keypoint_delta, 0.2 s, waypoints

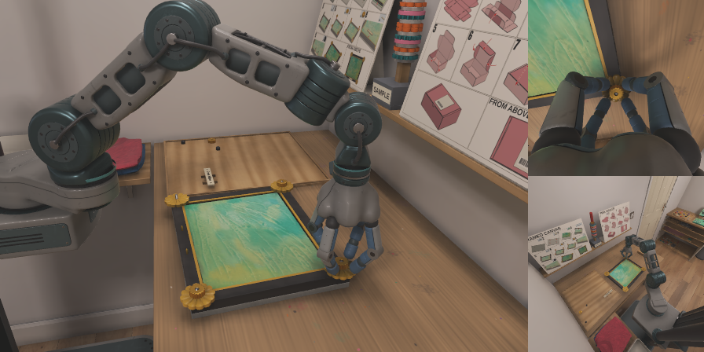R 142 460 611, 0 100 0, 76 0 -64, 35, tips 0 -27 157, 27 0 157, 0 27 158, -27 0 157. Base. Camera 520, 0 44 90, 100 -1 0

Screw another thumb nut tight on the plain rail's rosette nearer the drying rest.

R500500501488500474512500525t500500500i500500500m500500500r500500500 B500500500
